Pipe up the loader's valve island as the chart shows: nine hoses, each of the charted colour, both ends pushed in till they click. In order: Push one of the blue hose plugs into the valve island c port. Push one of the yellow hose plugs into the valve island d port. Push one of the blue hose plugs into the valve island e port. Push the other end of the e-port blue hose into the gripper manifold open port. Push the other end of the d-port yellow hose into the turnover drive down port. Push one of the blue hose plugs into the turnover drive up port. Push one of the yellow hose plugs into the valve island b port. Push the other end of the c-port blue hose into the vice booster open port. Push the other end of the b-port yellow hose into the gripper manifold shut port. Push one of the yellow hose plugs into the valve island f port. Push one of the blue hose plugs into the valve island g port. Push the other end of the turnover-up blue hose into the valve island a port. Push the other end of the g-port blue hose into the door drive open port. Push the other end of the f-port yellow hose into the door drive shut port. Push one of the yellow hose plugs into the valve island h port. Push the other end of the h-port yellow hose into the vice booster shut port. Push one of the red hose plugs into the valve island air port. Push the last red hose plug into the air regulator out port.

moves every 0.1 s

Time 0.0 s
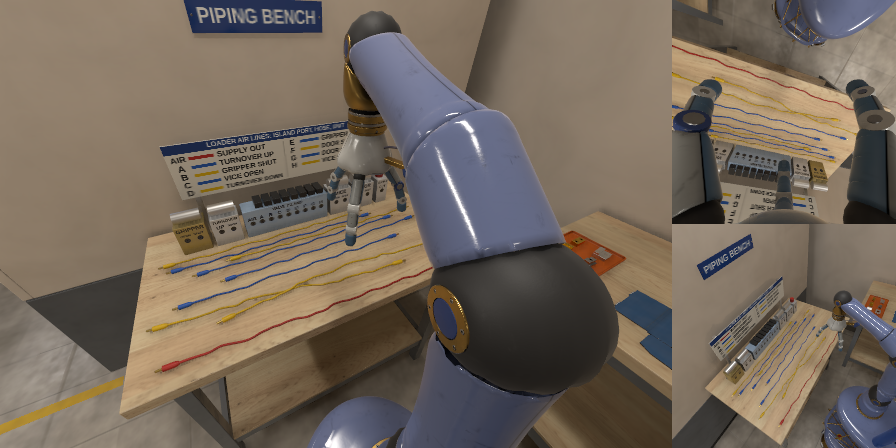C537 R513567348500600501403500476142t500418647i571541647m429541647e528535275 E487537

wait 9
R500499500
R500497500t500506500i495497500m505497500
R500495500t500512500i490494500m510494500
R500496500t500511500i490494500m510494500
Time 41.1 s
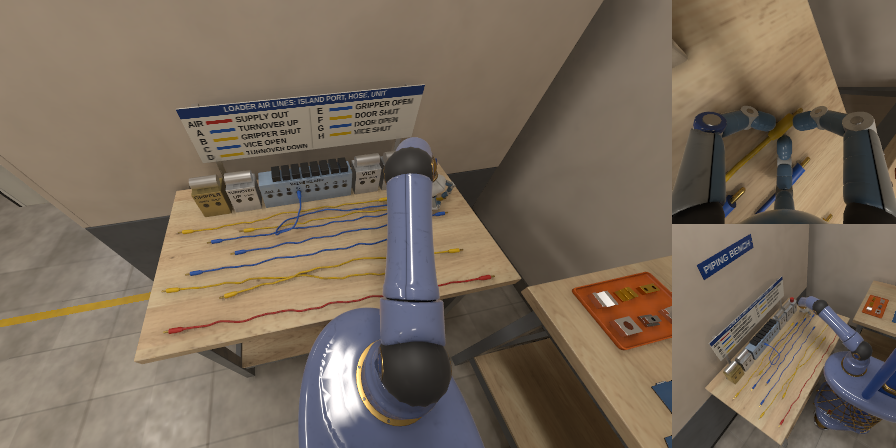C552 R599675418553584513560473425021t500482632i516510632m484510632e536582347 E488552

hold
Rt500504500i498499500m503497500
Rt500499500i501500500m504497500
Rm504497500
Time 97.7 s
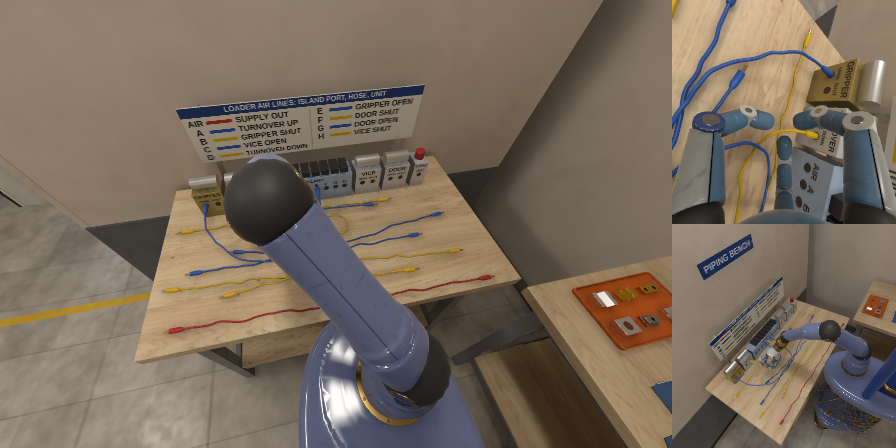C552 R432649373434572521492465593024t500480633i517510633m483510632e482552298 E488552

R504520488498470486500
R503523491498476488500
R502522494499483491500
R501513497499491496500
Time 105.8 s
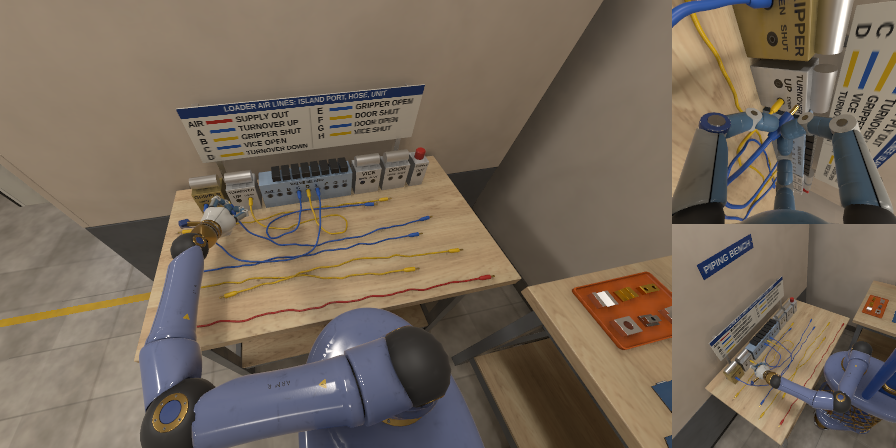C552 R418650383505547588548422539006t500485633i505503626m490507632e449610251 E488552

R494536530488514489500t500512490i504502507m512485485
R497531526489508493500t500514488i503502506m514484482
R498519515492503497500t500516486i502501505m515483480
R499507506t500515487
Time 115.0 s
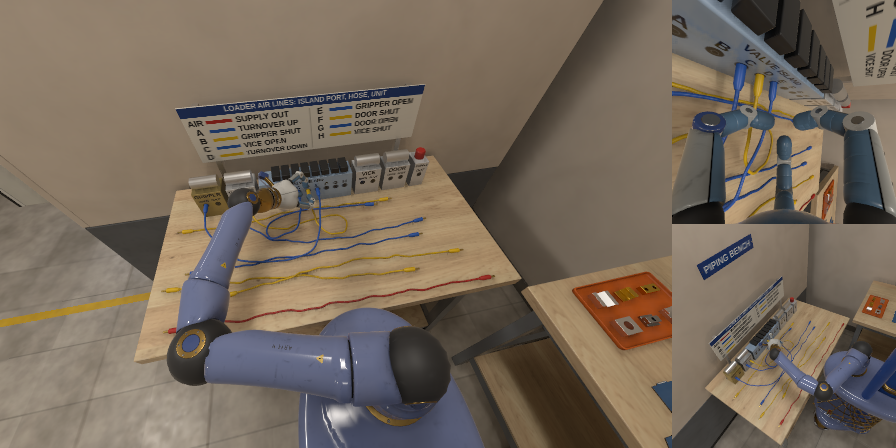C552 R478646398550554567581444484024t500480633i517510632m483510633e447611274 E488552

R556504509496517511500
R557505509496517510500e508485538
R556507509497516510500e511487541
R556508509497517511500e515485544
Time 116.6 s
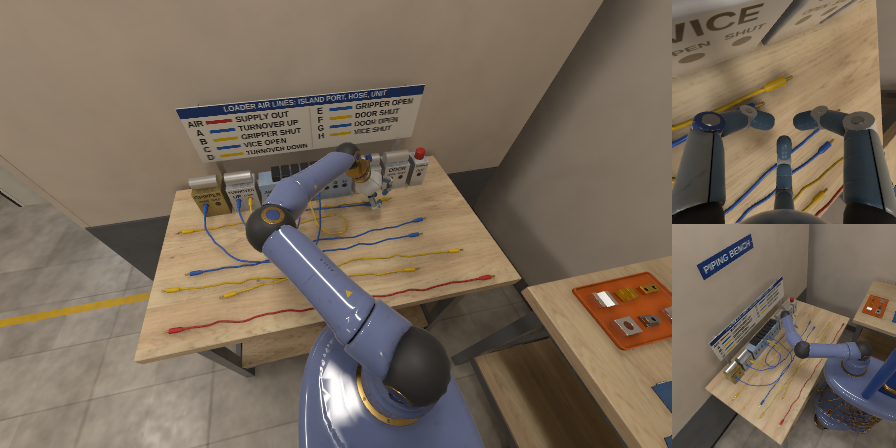C552 R539661407550585519570474433024t500480633i517510632m483510633e469598324 E488552

R506500499506526514500
R506501503506529516500
R505502505506529516500e523497520
R505504507507530516500e524499520
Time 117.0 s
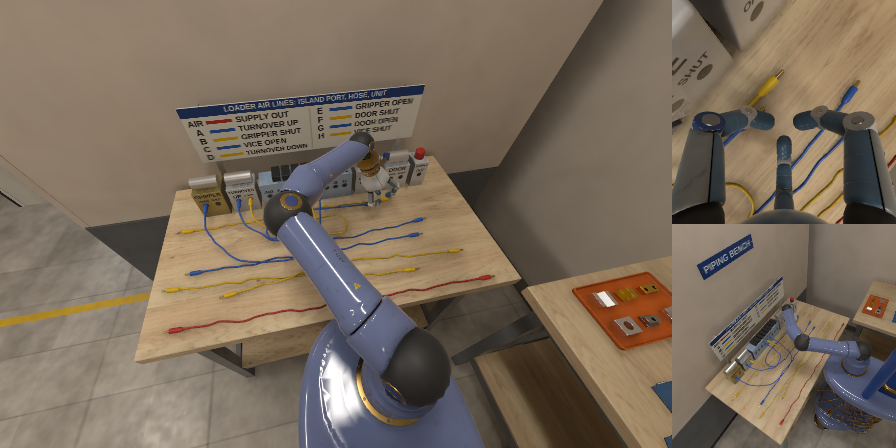C552 R541661407538592510544492411024t500480633i517510632m483510633e478597331 E488552

R505505508507530517500
R504506508507529517500
R504507509507529516500
R503509509506529516500
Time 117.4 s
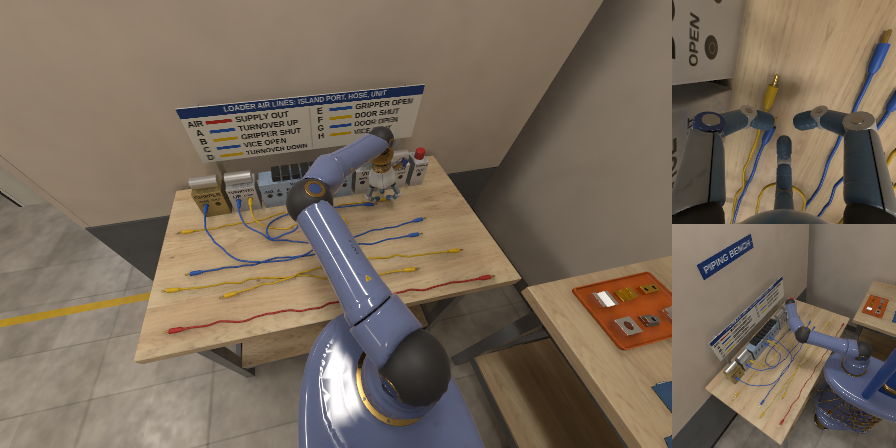C552 R543665411516598508494509401024t500480633i517510632m483510633e488595338 E488552

R503511510506529516500e520501511
R502513511507529516500e517503510
R501516511506525514500e515503508
R501519510505520511500e512505507
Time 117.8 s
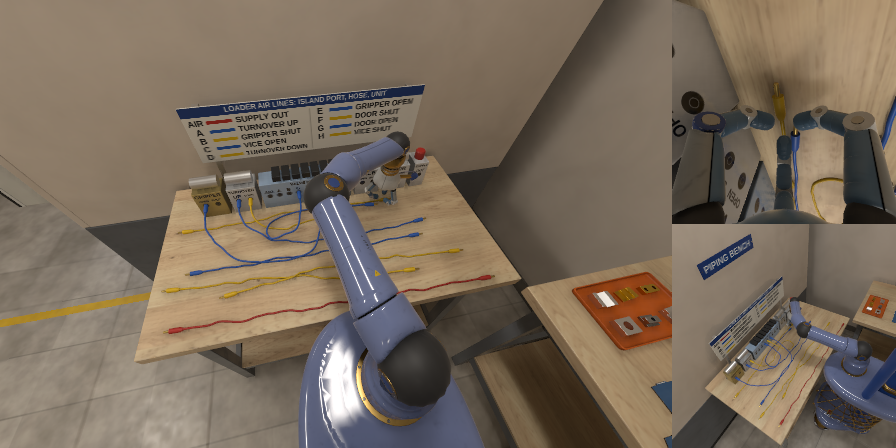C552 R543670415499599513456511411024t500480633i517510632m483510633e496596343 E488552

R501517504504514508500e505505503
R502509492
R503502484
R504499481
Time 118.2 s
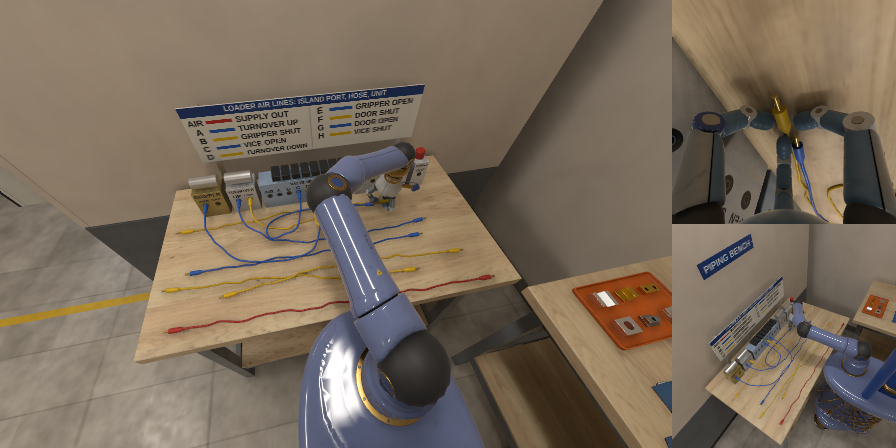C552 R543675414492598518440510420024t500480633i517510632m482510633e496595343 E488552

R505500481
R504500481
R504499481
R504500481e492497495
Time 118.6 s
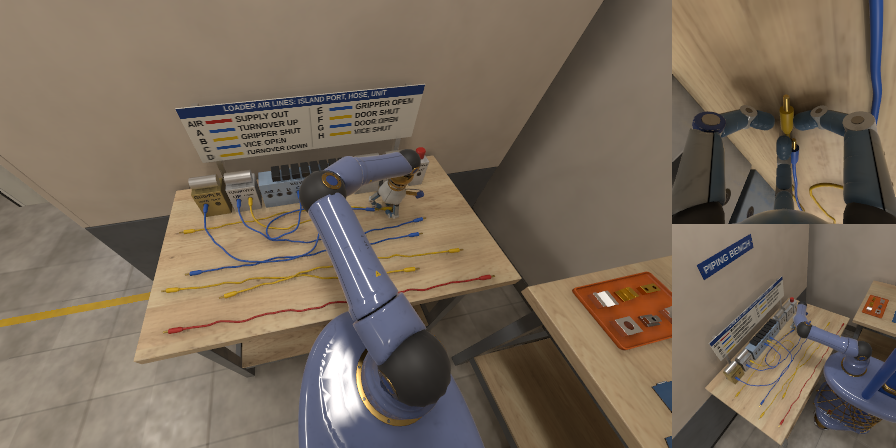C552 R545675405492598518441510420024t500480633i517510632m482510633e493592340 E488552

R503496486
R502488494
R500485500497496497500
R499490502493487491500
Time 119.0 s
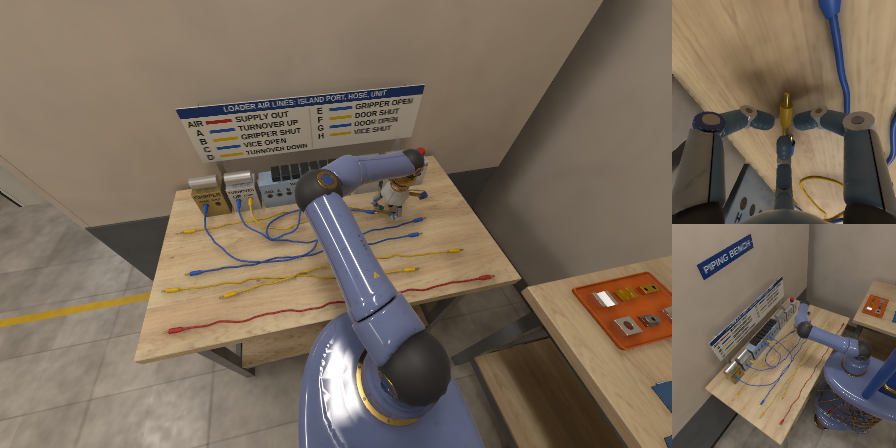C552 R546671402493598517443510419024t500480633i517510632m482510633e491590339 E488552

R499496502491481487500
R499498502490479486500
R499499501489479486500e492516500
R498499501489479486500
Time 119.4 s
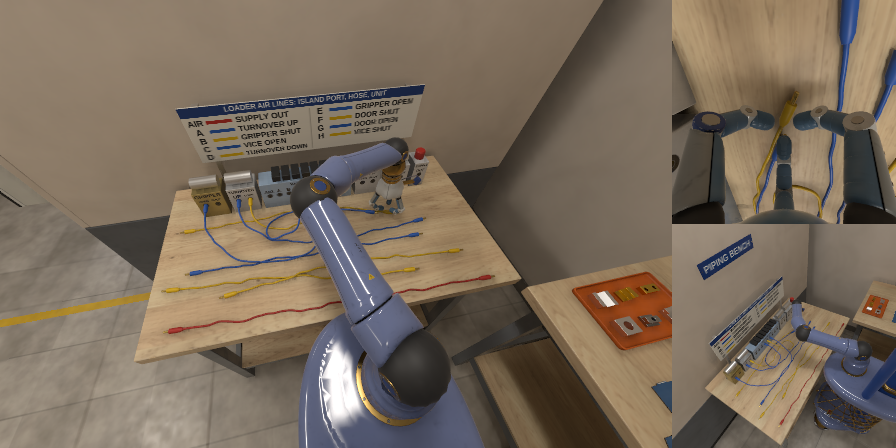C552 R546670402511599502472505404024t500480633i517510632m482510633e488595339 E488552

R498499501489479486500
R499498501490478486500e488517496
R499499500490478486500
R499499500490479486500
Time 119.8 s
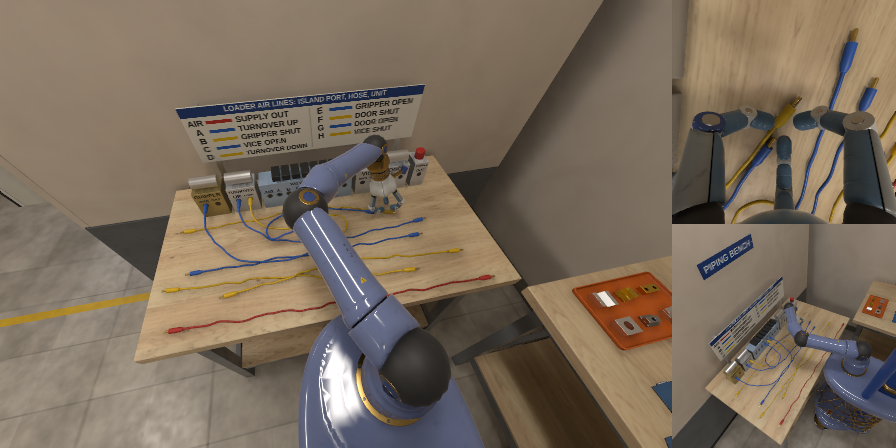C552 R546669402532594494504492400024t500480633i517510632m482510633e484602337 E488552

R499499501490479486500
R499499500490479486500
R498499500491483488500
R499499500496492494500
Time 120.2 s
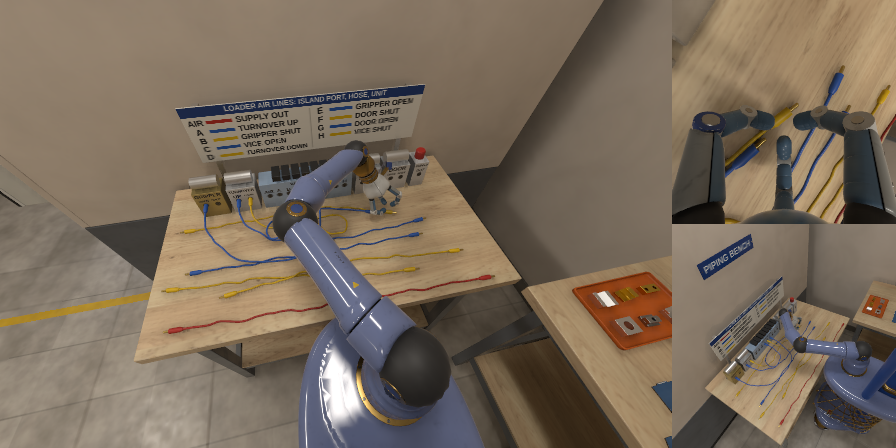C552 R546668403552585493530474408024t500480633i517510632m482510633e478607334 E488552

R500500500499498498500
hold
R500500500
R502505499500502500500
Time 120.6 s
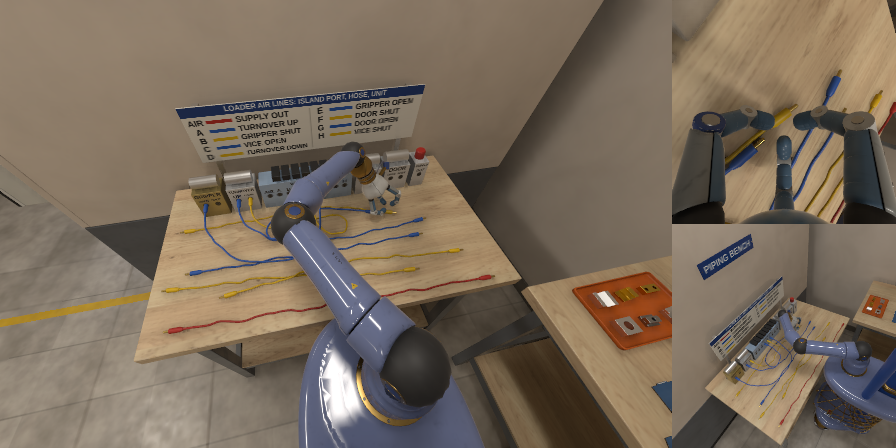C552 R546668402554584493531473409024t500480633i517510632m482510633e477608333 E488552

R506515496500506500500
R507518496500507500500
R504510497
hold
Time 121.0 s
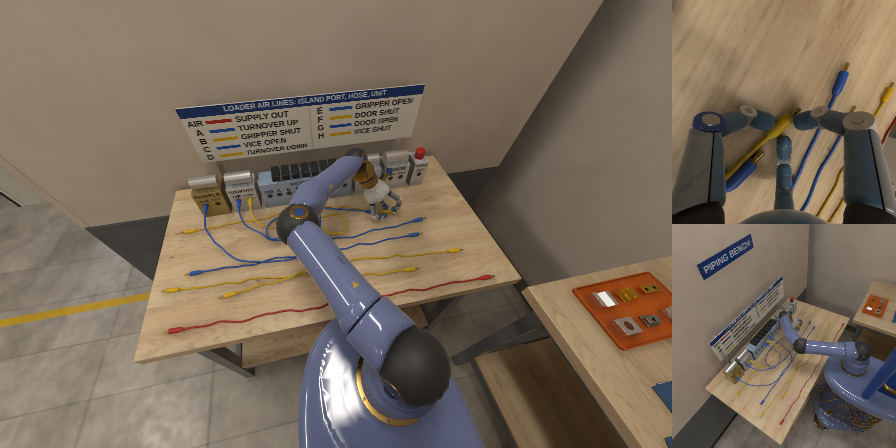C552 R548674401554584489524473407024t500480633i517510632m482510633e479611335 E488552

hold
hold
R500503501500502500500
R499506501500503500500t500503500i498499500m503498500
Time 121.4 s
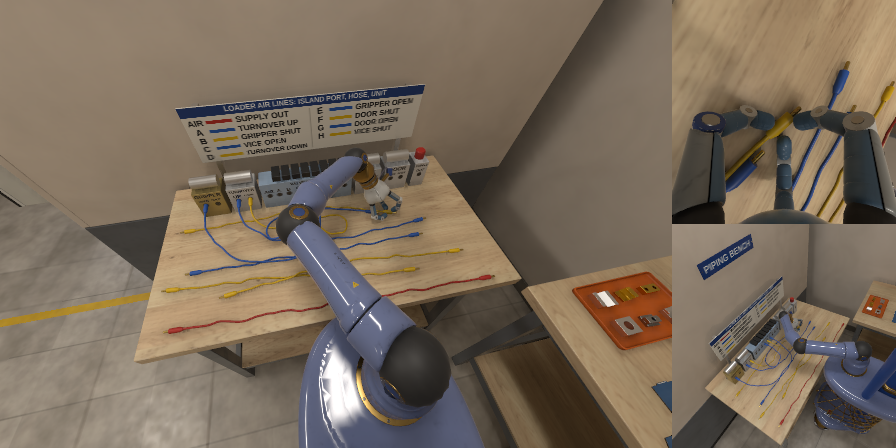C552 R548674401553584489523473406024t500480633i517510632m482510633e480611335 E488552

Rt500505500i496498500m505497500
R500503500t500505500
Rt500504500i496497500m504497500
Rt500499500i500499500m504497500
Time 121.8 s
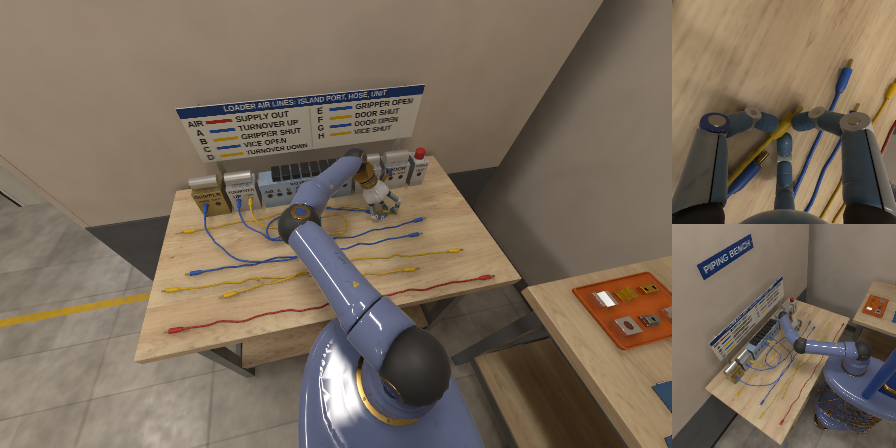C552 R548675402553584488522473406016t500485633i515509633m487508633e480612336 E488552

Rt500502498i495497497m504497497
R501502500m504497496
R501497500499500497500
R500490500498500492500i497499499m502498498e497510499
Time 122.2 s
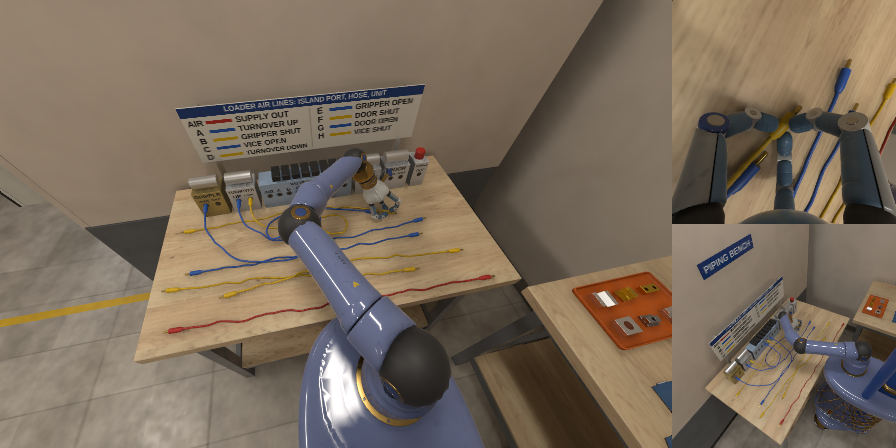C552 R548674401555583488521472406013t500484632i512507630m489507632e480612336 E488552

R499482500497500489500t500503498m503497497e496511498
R499479500497500488500t500505498i499499500m504496497e496508497
R500486500498500492500i498499499m505495496e499506500
Rt500506497i497498499m506494495
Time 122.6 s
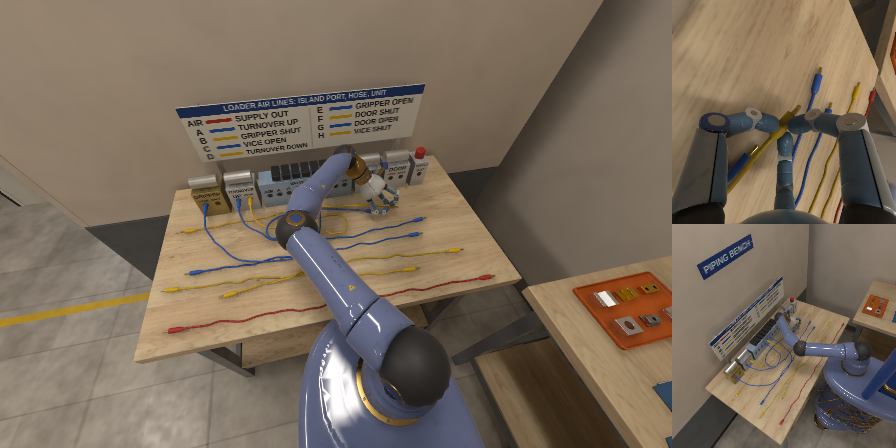C552 R548667401566573485516466407012t500485632i511506630m489508632e478616334 E488552

Ri497498499
Rt500506496i497498499m507493494
R499497500499498499500t500507495i497498499m508492493
R497483500497490495500
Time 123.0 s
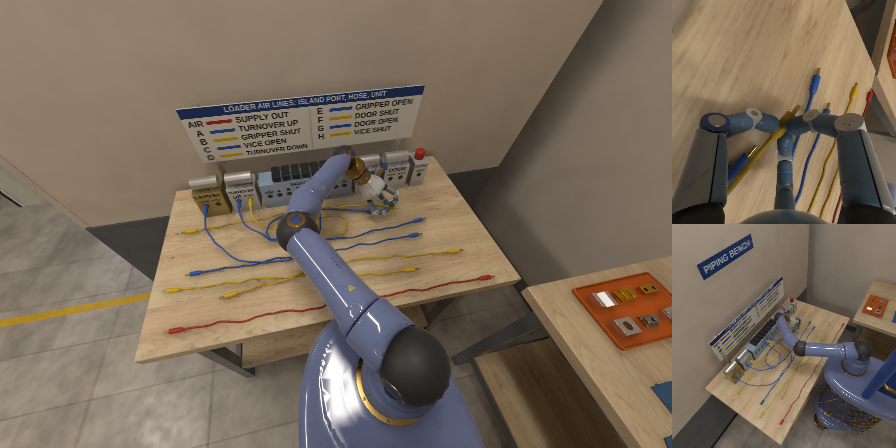C552 R548667401567573485517465408010t500485632i510505630m489508632e478617334 E488552

R493468499494482490500t500508495i497498499m509491492
R489466497493477489500t500509494i496498499m510490491
R486471496493475489500
R484476495494475489500t500510493i496498498m511489489
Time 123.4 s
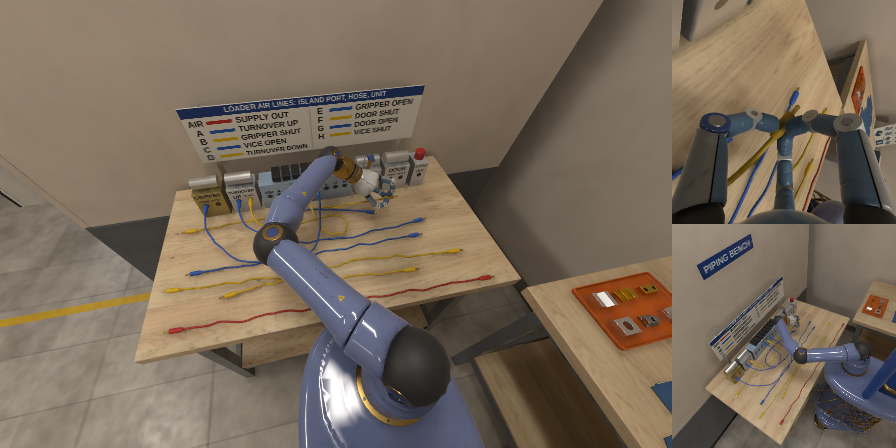C552 R544654401579561503539453421010t500485632i509505630m489507633e466614323 E488552

R481479495495474489500i495497498m512489489
R479482494495474489500t500511492m512488488
R478484493496474489500i495497498m513488487e476500456
R477486493497474490500t500512491m514487486
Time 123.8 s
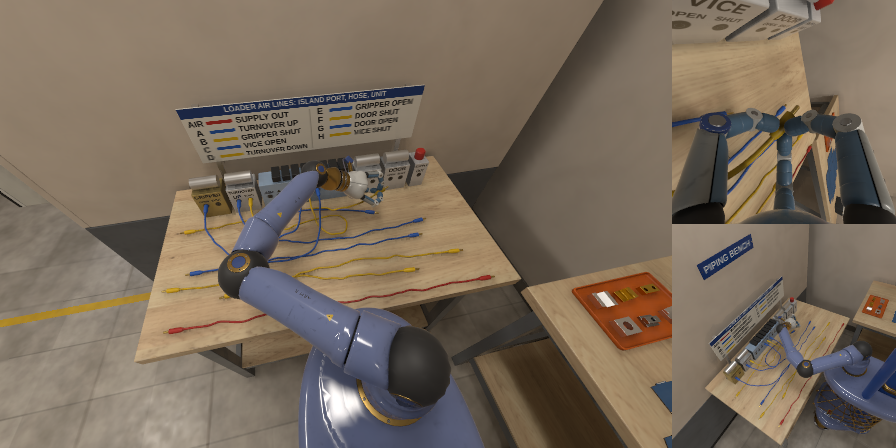C552 R536646400582551527556442441009t500485632i508505629m489507633e454613304 E488552

R475488493498474490500t500513490i494497497m514487485
R474490493498474491500t500512491i495497498m514487486
R472491492499474491500i496497499
R471493492499474491500
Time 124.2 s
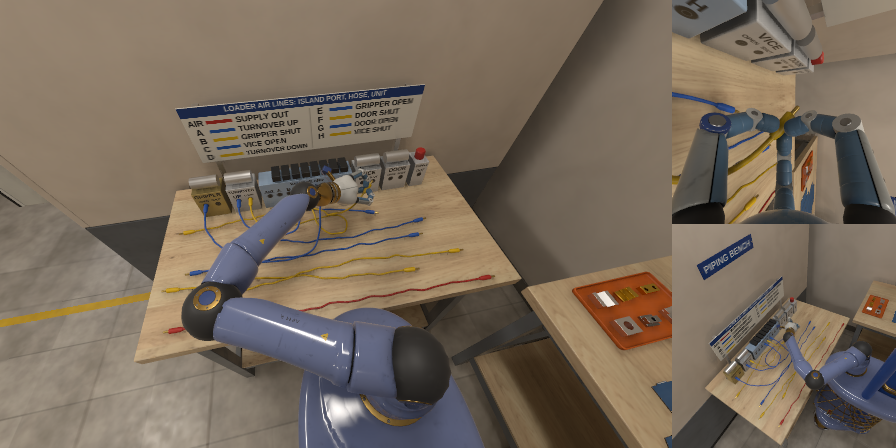C552 R523640397569540560566430471009t500486632i508505629m488507633e449606285 E488552

R469494491499473491500
R467496491499473492500
R464498492500473493500i497498500m513487485
R460500492500473493500
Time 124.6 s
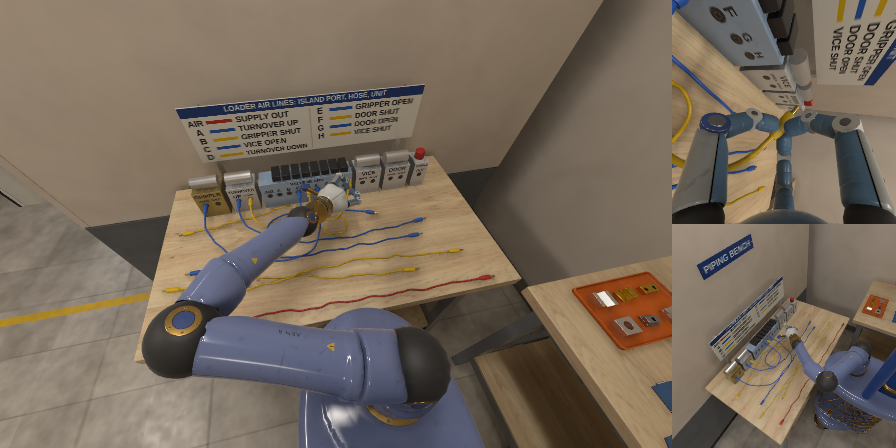C552 R510638394548535581563423496009t500486632i508504629m488507633e450589271 E488552

R456502492499474492500t500514489i496498499m515486483
R449506493497479494500t500515488i495497498m517485481
R445511496494486496500t500516486i493496497m518484479
R444517500491493497500i494496497
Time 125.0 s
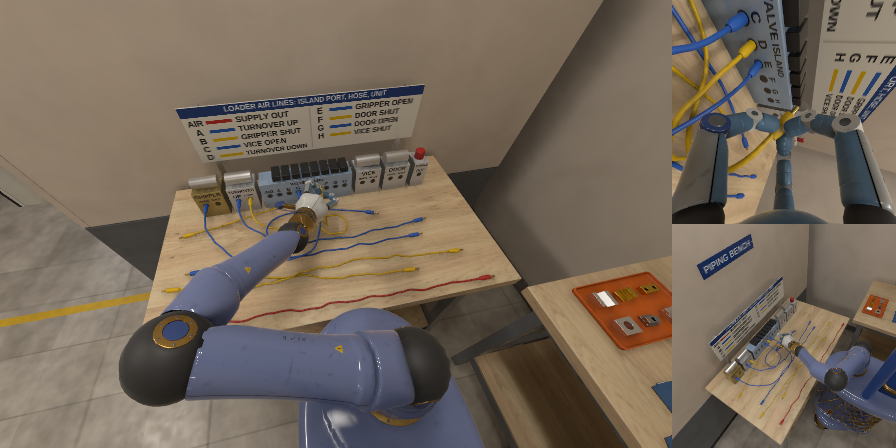C552 R485641391520535592552417520009t500486632i508504629m488507633e453581264 E488552

R447523504489497498500t499513489i499499501m514486483
R451530511486499497500
R459534517484500497500t499515488i497498501m517484481
R473532520485500498500t499516486i495497499m518484478
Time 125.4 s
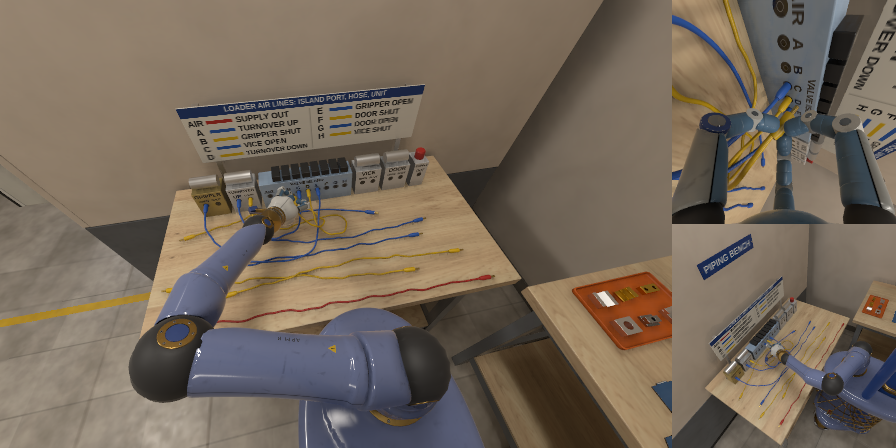C552 R464654395521551584547420537009t500486632i508504629m488507633e450589268 E488552

R485526519488499498500
R494515512493499499500t499515487i496497500m517484479
Rt499515487i496498500
R500500500499500501500t499514488i499499502m516484481
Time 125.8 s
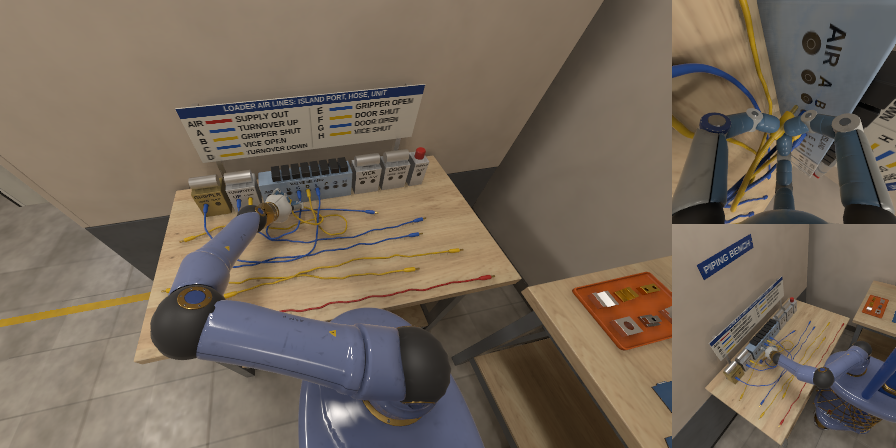C552 R460661400522559578545424546009t500486632i508504629m488507633e451590277 E488552

Rt499511491i501500503m512486485
Rt499511491
R501499500t499512490m513486485
Rt499512490m513486484
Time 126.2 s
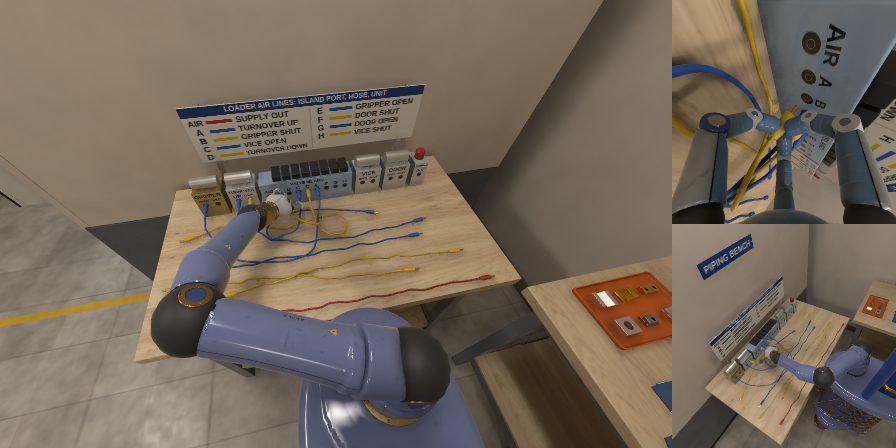C552 R460661400521560577546424546009t500486632i508504630m488507633e451590278 E488552

hold
R500500501
R498499507503503501500
R497499512505506501500
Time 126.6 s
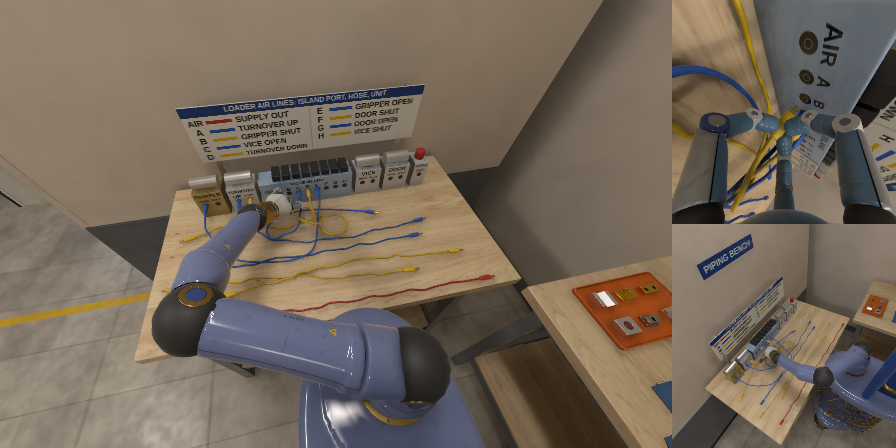C552 R460661401522559578547424544009t500486632i508504630m489507633e450592278 E488552

R497500509504505501500
hold
hold
hold
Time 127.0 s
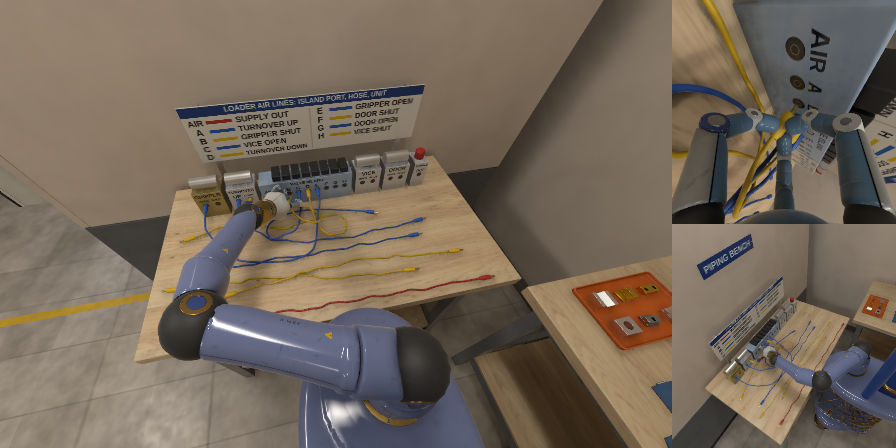C552 R459661404525556579550423539010t500485632i510505631m489507633e449597278 E488552

R500499501
R500499502
R499499505
R498500506
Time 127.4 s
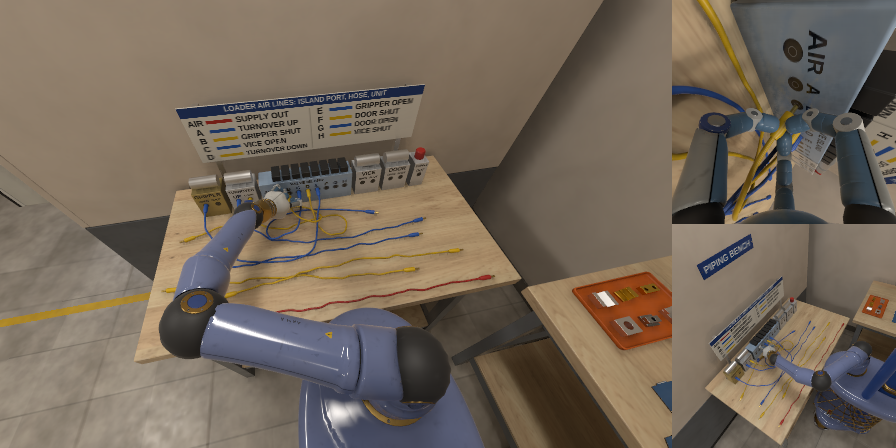C552 R459661405525556579550423539010t500485632i510505631m489507633e449597279 E488552

R499500504t499513490i498500500
hold
hold
hold
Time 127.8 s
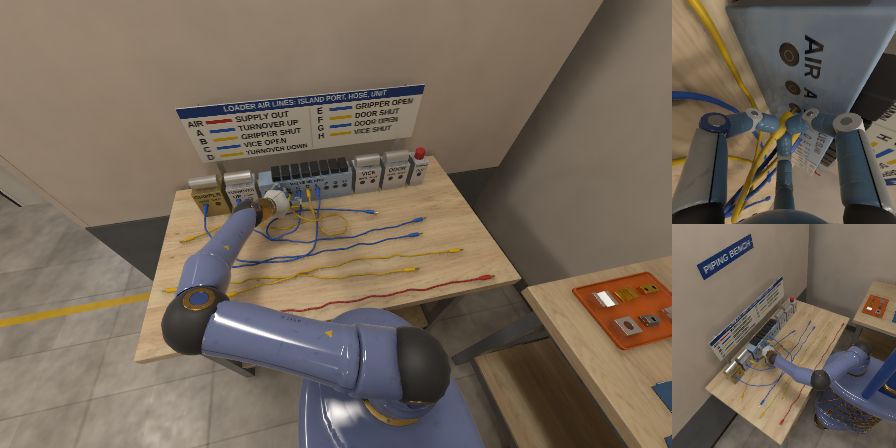C552 R459661406525556579550423539010t500485632i510505632m489507633e449598280 E488552

R500500501507496501500
R501501501514491501500
R501501501517490501500
R500500501517490502500t499514488i496499498m515484482
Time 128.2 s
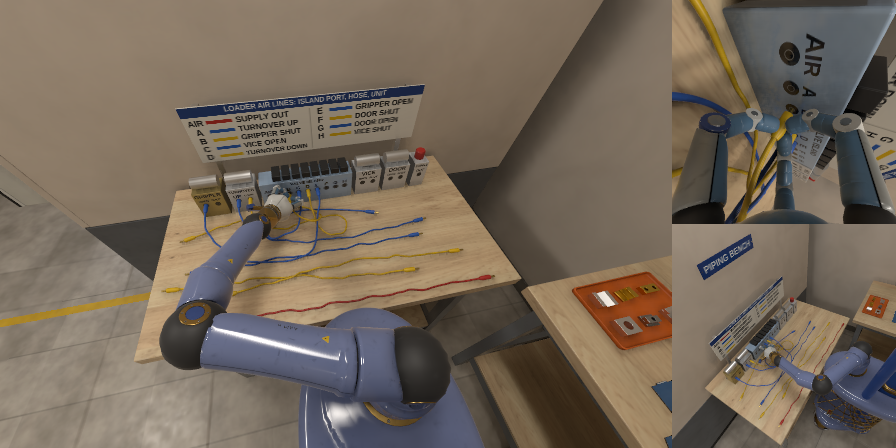C552 R458661406516543589547418531010t500486632i510505632m489507632e447603275 E488552

R500499501517489502500t499516487i494497497m517483480
R500500501515490502500t499517486i493496495m519482478
R499499502506497501500t499515489i495497497m517483481
R498499504497502500500t500516490i485491484m520487483
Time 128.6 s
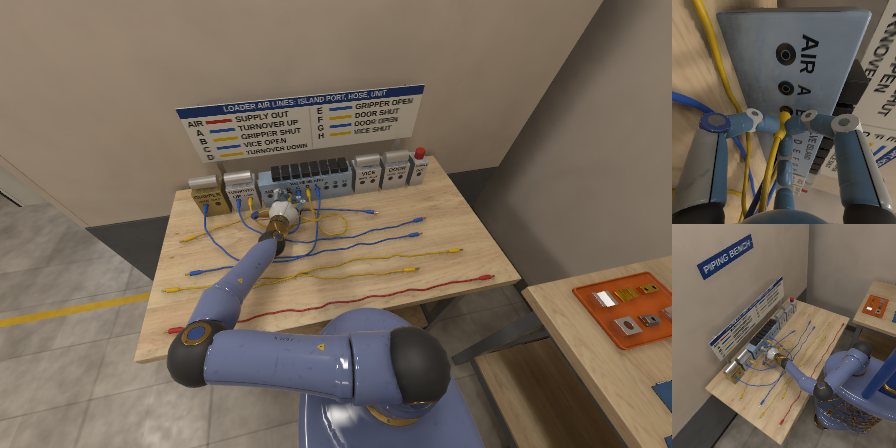C552 R458661407505527596546414521009t500486631i508505632m489507632e447612272 E488552

R497499507496503499500i484490483m521487482
R497500510
R497500511499500500500
R498500511i486492488
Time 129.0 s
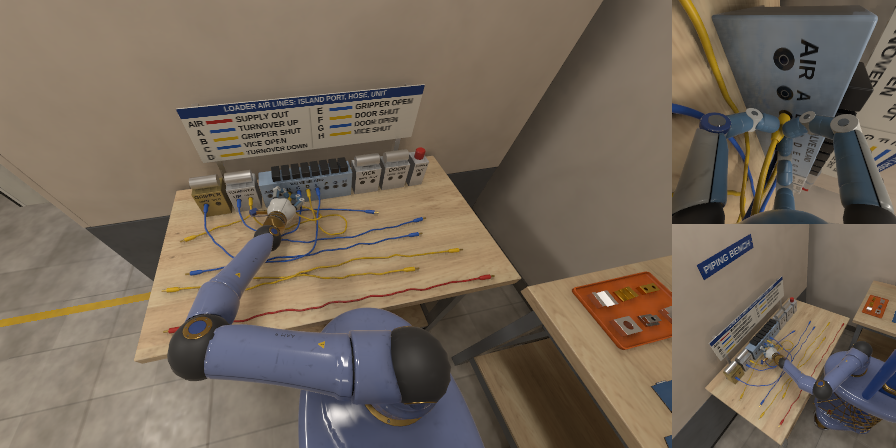C552 R458661409508530595546414523008t500486632i506504628m488508632e447611275 E488552

R498500510
R498500506
R499500501
R501500496
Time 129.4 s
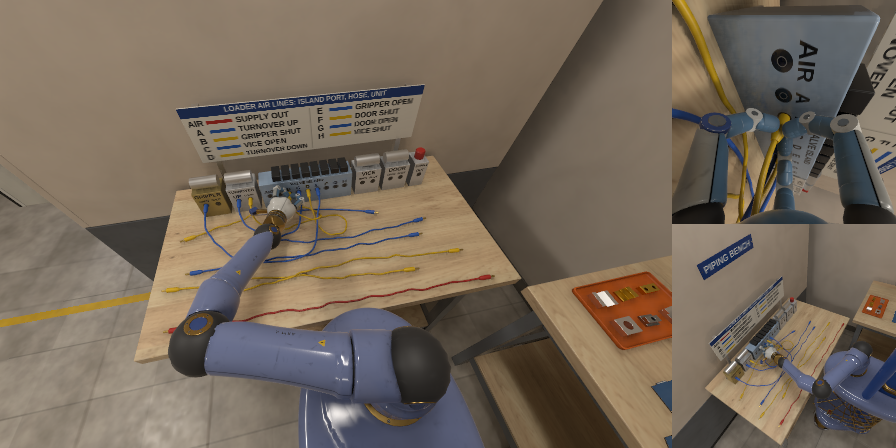C552 R457661410508531595546415524007t500486632i506504628m488508633e447610275 E488552

R501500495
Rt500517487m522486479
hold
hold
R500499499500500500500
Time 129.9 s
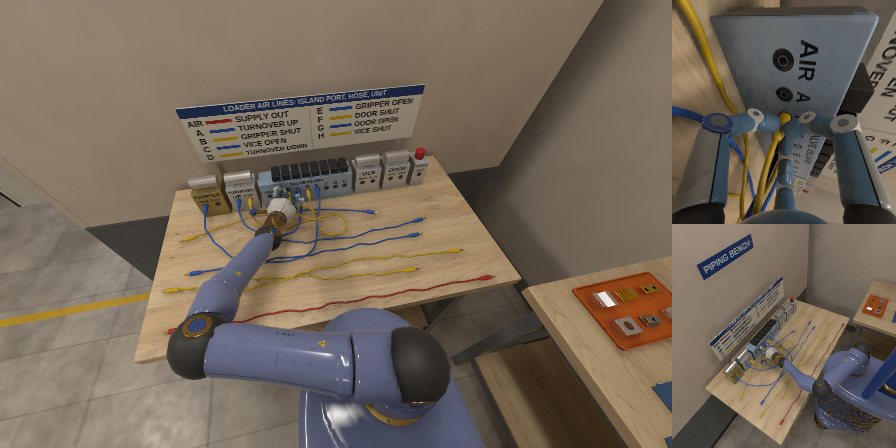C552 R457661408507530595546415524007t500487633i506504628m489509634e447610274 E488552

hold
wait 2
R500500500500500500500
hold
hold
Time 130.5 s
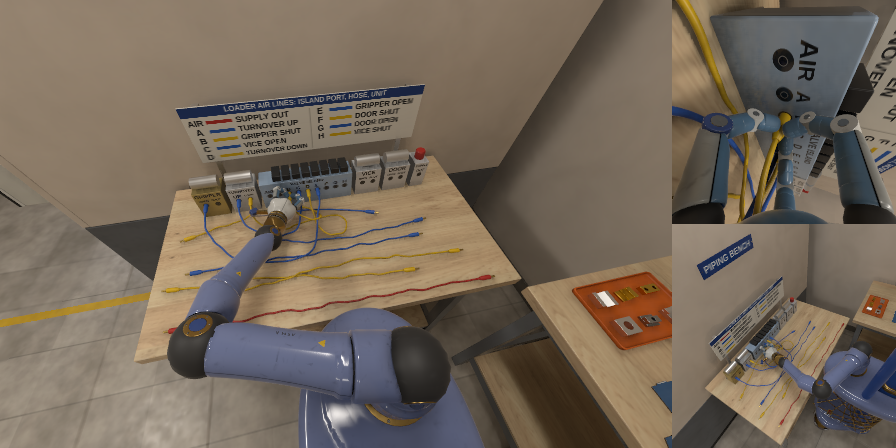C552 R457661409507530595546415524007t500487633i506504628m489509634e447610274 E488552

hold
R500499499t500512491i490494492m516488485
R501499497t500504498i497498498m505496497
R501499496500501500500t500499500i501500500m500501500
Rt500499500i501501500m499501500
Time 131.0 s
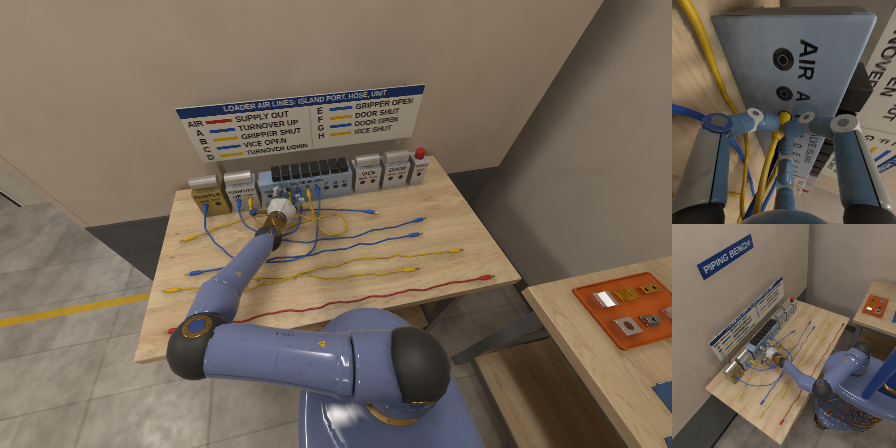C552 R458661408507530595546415524008t500486634i506504628m489509635e447610274 E488552

Rt500498499i502502500m498501499
R501500499t500498499i503502500m498500499
Rt500494499i507504501m494502499
Ri508504503m495501499
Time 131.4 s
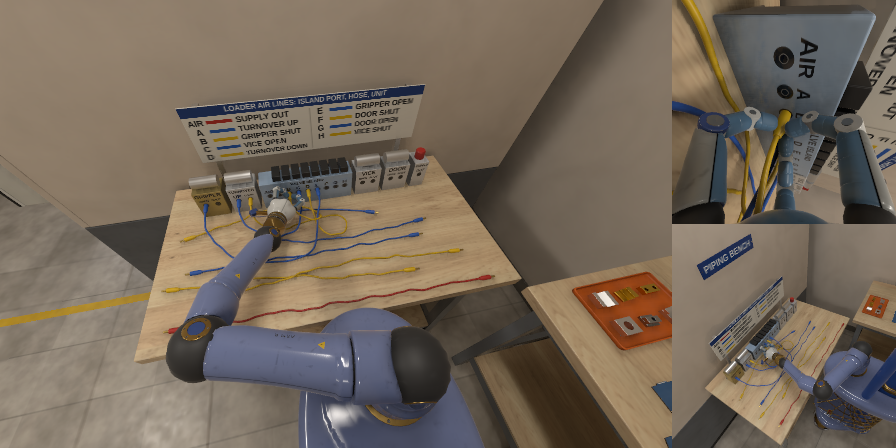C552 R458661408507530595547415523015t500482633i509506628m486510634e447610273 E488552

Rt500497499i507503503
Ri505502503m499499500
R500500499t500501500m500499500
R500498496
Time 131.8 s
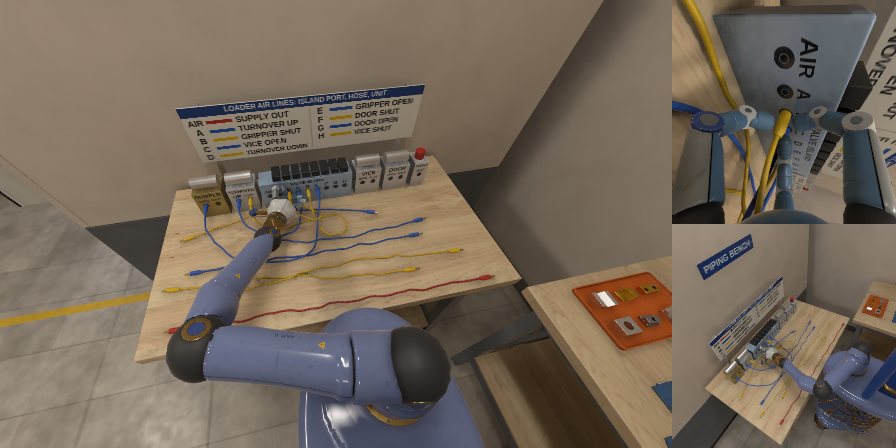C552 R458661407507530595547415523024t500479632i516509632m483511633e447610273 E488552

R500496492
R498490489
R498483486500502501500
R506475486499509505500
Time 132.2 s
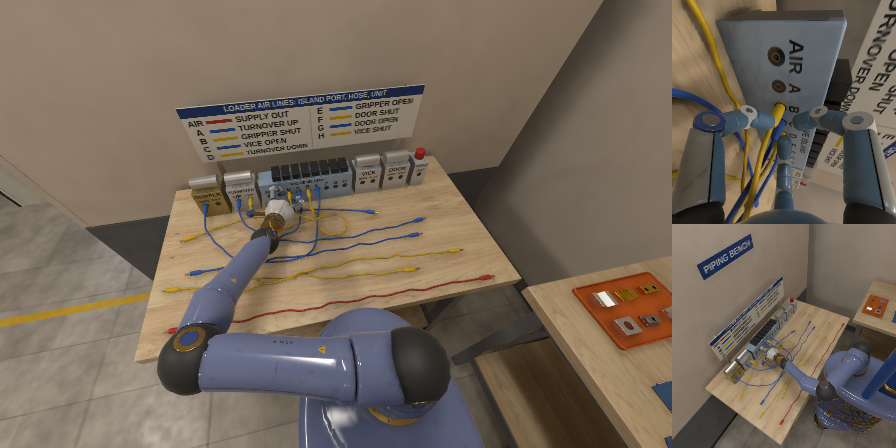C552 R457658404508530595547415523023t500480633i517509632m483510633e447607268 E488552

R517469488499518509500
R526474492499525512500
R531482494499530515500
R534490497500531515500
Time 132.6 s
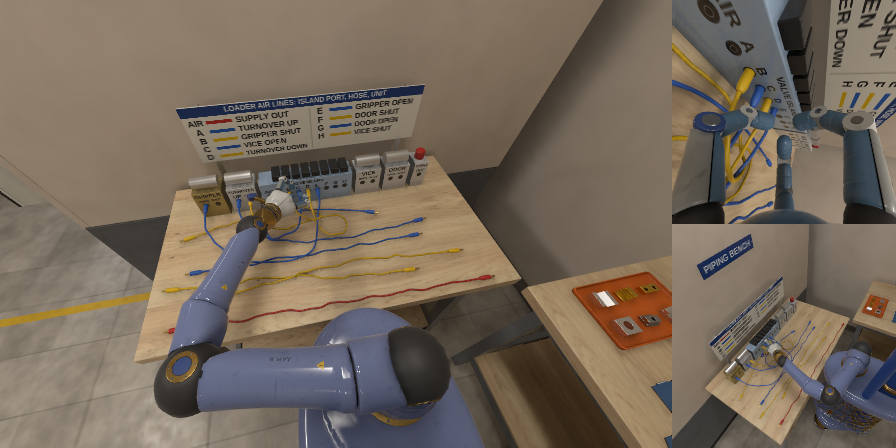C552 R468646398533536587567426505023t500480633i517509632m483510633e447612263 E488552

R536494498500531515500
R537498499499532515500
R537500500499532515500
R538502501499531515500
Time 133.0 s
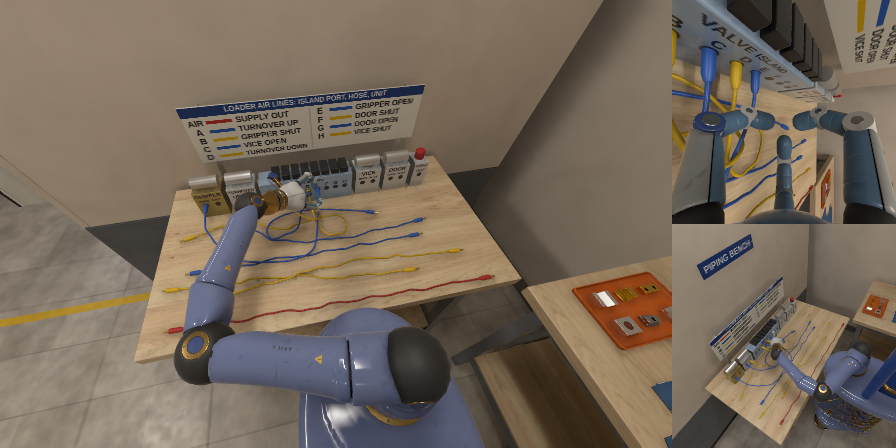C552 R485645397560548565577442472023t500480633i517509632m483510633e447616275 E488552

R538504501499531516500
R538507501498531516500
R537509502498531516500
R536511502499531516500
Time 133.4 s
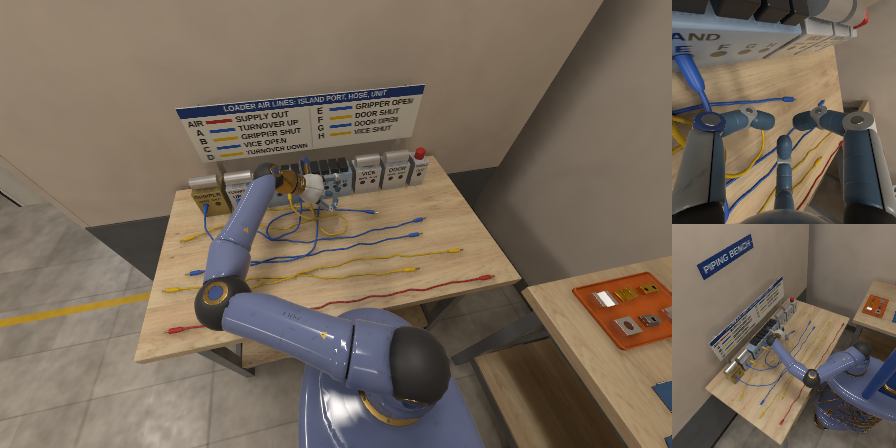C552 R502648397569565533567459438023t500480633i517509632m483510633e451611295 E488552

R534512501499531515500
R531515501498529515500
R528517501499527514500
R521519501499521511500
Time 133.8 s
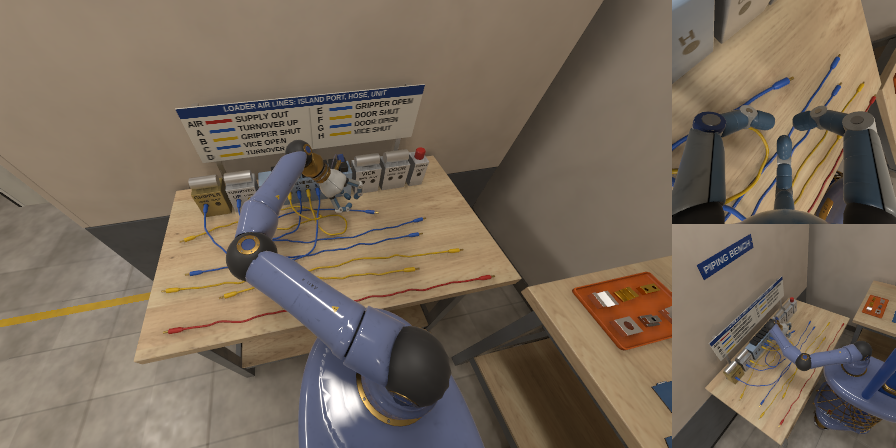C552 R514654396562578505545469416023t500480633i517509632m483510633e461607315 E488552

R513518500499515509500
R506510500500508505500
R502503500
hold
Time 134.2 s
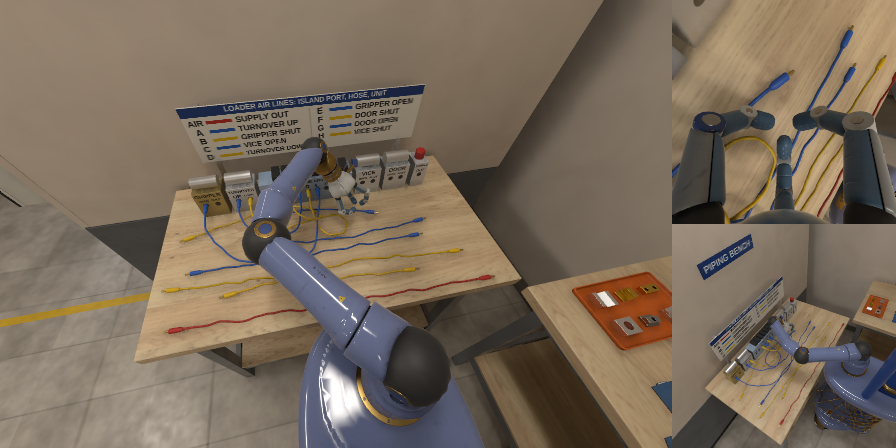C552 R518661396554584493531473409023t500480633i517509632m483510633e466606321 E488552

hold
R519511508500500500500e508508510
R536523515500501500500e517516520
R533530514
